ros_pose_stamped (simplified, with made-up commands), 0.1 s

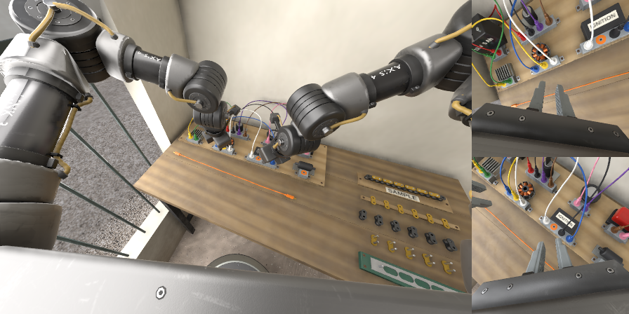R 497 -72 143, 48 20 -85, 54 -84 10, 21. L 543 100 141, 39 1 -92, -76 -57 -32, 21. Base. Camera 125 6 578, 63 5 -78, 8 -100 0
right_pose: {position: {x: 0.4971, y: -0.0719, z: 0.1433}, orientation: {x: -0.920, y: -0.283, z: -0.269, w: 0.026}}
right_gripper: {position: 0.0213}
left_pose: {position: {x: 0.5429, y: 0.1002, z: 0.1413}, orientation: {x: -0.868, y: 0.454, z: -0.176, w: 0.095}}
left_gripper: {position: 0.0213}
base: {forward: 0.0000, left: 0.0000, turn_left: 0.000}

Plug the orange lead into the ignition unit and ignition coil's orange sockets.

right_pose: {position: {x: 0.4801, y: -0.0911, z: 0.1467}, orientation: {x: -0.925, y: -0.334, z: -0.183, w: -0.012}}
left_pose: {position: {x: 0.5450, y: 0.1266, z: 0.1443}, orientation: {x: -0.823, y: 0.541, z: -0.092, w: 0.146}}
